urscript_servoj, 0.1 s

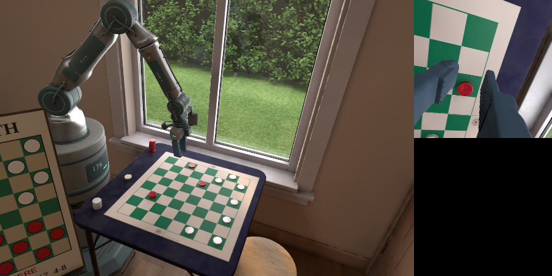R joints -16 34 118 23 26 2, 489 176 787, 2 18 -98, 12 98 18, 33. Torso joints 104. Base. Camera 856 -852 1484, -21 84 -50, 96 28 7
servoj([-0.2812, 0.5920, 2.0610, 0.4021, 0.4463, 0.0389])
rq_move(161)
set_torso([0.104])
set_base([0.000, 0.000, 0.0000])

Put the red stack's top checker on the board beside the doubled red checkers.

servoj([-0.3306, 0.5243, 2.1829, 0.4939, 0.4083, -0.0642])
